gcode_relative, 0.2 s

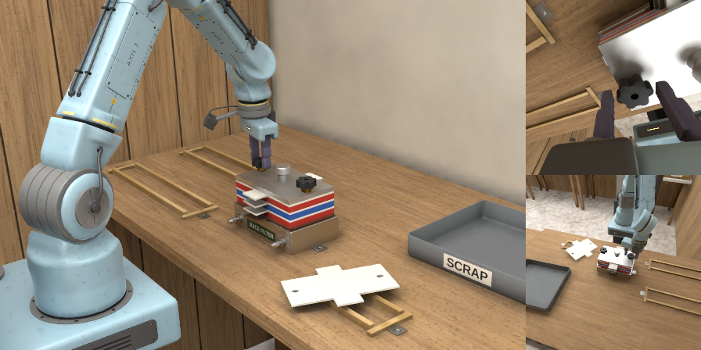R 522 158 140, 0 0 -100, -19 -98 0, 47. Base. Camera -273 -1059 634, 52 78 -35, 82 -57 -5

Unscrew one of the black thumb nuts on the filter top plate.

G91 G1 X9.4 Y-4.7 Z-0.1 A-0.1 B-0.2 C-24.9 S47.3
